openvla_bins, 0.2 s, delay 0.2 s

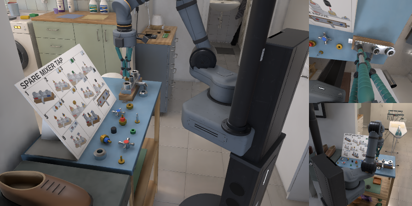R -129 -135 1115, -1 87 50, -70 -36 61, 4. Base. Camera 563, 2 -87 -50

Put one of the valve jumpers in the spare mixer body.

126 131 132 128 128 128 0 128 128 128
